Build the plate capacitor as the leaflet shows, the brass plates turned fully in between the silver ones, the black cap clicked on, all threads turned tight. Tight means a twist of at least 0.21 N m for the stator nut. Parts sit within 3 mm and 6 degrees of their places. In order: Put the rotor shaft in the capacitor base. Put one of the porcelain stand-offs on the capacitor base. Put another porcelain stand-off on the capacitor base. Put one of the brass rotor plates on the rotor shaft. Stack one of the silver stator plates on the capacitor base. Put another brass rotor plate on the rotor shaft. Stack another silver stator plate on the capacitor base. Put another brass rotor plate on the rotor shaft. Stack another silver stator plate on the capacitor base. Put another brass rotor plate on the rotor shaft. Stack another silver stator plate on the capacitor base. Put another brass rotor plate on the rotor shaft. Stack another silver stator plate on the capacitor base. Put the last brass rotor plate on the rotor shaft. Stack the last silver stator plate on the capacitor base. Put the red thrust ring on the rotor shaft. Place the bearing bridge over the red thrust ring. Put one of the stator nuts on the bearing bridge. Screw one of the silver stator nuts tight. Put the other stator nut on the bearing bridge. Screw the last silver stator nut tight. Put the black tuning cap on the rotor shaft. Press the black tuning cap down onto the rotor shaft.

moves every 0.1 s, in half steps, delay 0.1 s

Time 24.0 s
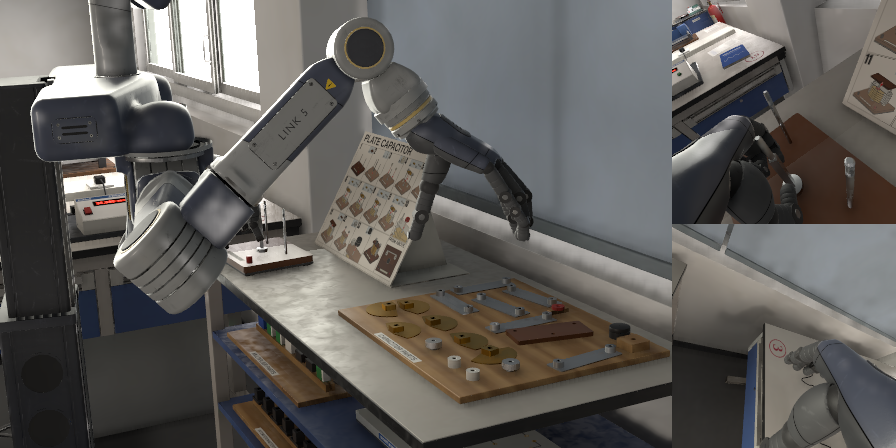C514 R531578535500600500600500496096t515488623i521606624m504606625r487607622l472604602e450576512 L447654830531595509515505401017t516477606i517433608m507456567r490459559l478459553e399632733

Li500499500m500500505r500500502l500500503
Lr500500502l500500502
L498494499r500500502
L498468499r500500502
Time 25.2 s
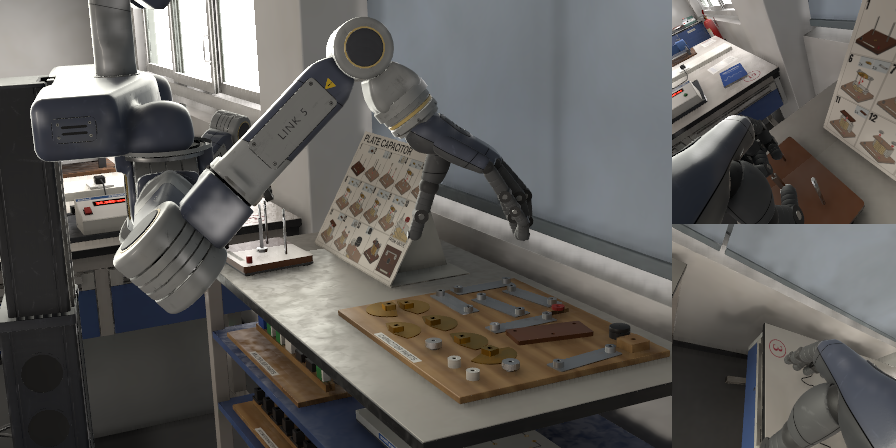C514 R531578535500600500600500496096t515488623i521606624m504606625r487607622l472604602e450576512 L457628819531595508508505401018t517477607i517430607m507457574r490460566l478460559e400626740

L572504420498518499500e522518485
L571506417498518499500e523516486
L571506417498516499500e523514488
L569506416497516501500e524512491
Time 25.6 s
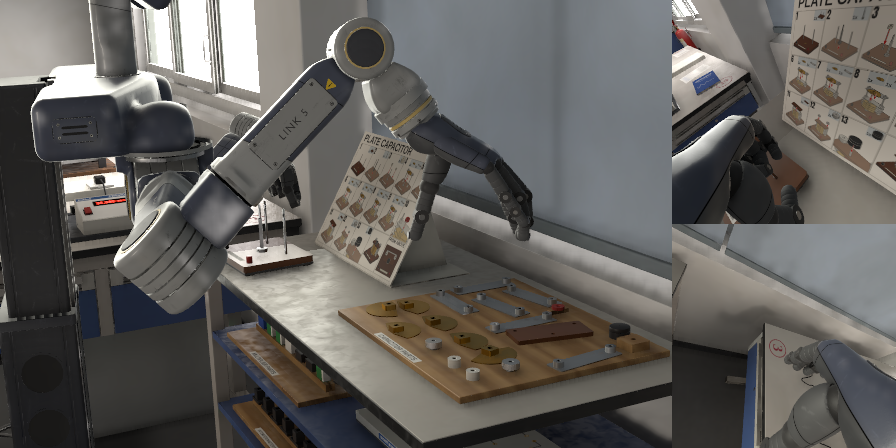C514 R531578535500600500600500496096t515488623i521606624m504606625r487607622l472604602e450576512 L473629801532595503495504400018t517477607i517430607m507457574r490460566l478460559e404630737

L569508416497518501500e526510491
L567508416500518500500e525510493
L566508413500516500500e527508494
L562508411498516499500e531506494
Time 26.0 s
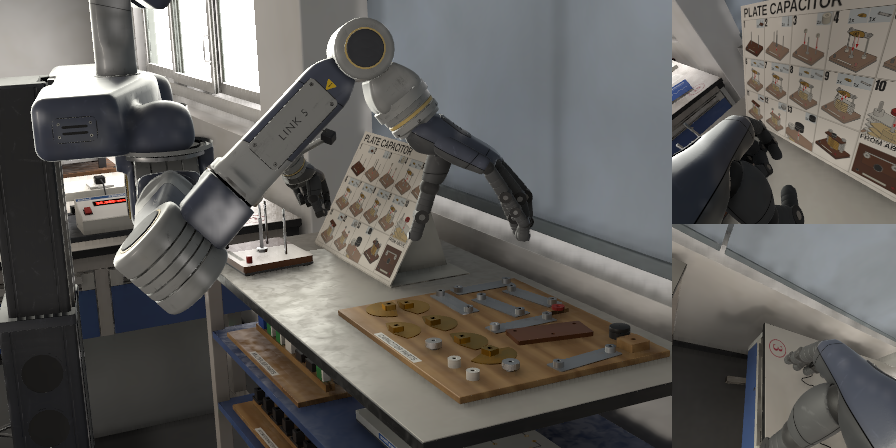C514 R531578535500600500600500496096t515488623i521606624m504606625r487607622l472604602e450576512 L489631782532595498482504402018t517477607i517430607m507457574r490460566l478460559e410633735

L560508411498518499500e531504494
L559510410498518499500e533504495
L557510409500518500500e535502495
L556510406500518500500e537500496
